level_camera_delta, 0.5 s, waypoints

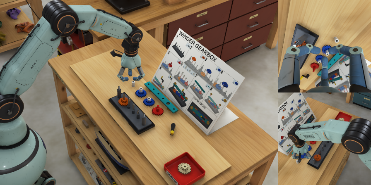R -18 1125 1266, -1 100 -1, 82 1 57, 24, tips 0 -21 132, 17 10 132, -17 10 132. Base. Camera 1222, 1 69 72, 100 -2 0

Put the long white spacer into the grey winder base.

R513540546501501499501t500500500i501500501m499500501 B500500500
